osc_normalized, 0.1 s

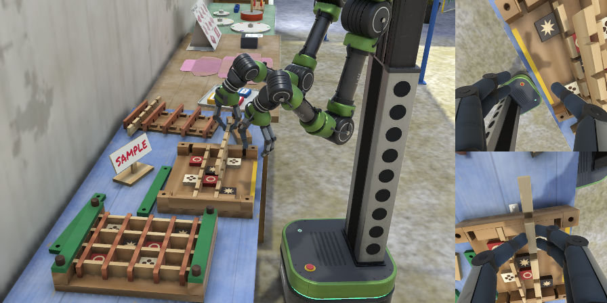R 518 158 136, -4 6 -100, -98 18 5, 6, tips 0 -12 144, 12 11 146, -12 12 147. L 439 391 170, 3 2 -100, 76 -64 1, 59, tips 0 39 146, 12 -38 147, -12 -38 147. Base. Camera 593 1813 914, -4 -88 -47, -100 4 1

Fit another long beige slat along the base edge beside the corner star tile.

[-0.063, 0.124, -0.019, -0.001, 0.008, 0.009, 1.00, 0.000, 0.000, 0.000, 0.000, 0.000, 0.000, 0.000, 0.000, 0.000, 0.000, 0.000, 0.000, 0.000, 0.000, 0.000, 0.05, 0.000, 0.000, 0.000, 0.000, 0.000, 0.000, 0.000, 0.000, 0.000, 0.000, 0.000, 0.000]
